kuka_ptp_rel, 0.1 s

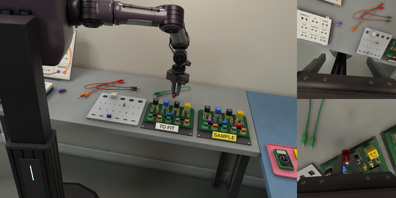R joints 60 88 -97 77 -54 7 -64, 315 -612 76, 0 0 -100, -57 -82 0, 17. L joints 153 5 -112 119 -41 47 -147, 304 -52 415, 0 0 -100, 0 -100 0, 110. Torso joints 876. Base. Camera -982 -421 824, 85 -3 -52, 0 -100 6

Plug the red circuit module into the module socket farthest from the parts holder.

R: PTP_REL {A1 -0.94, A2 1.64, A3 -0.34, A4 1.15, A5 1.16, A6 0.30, A7 6.88}
R: GRIP(0.0)
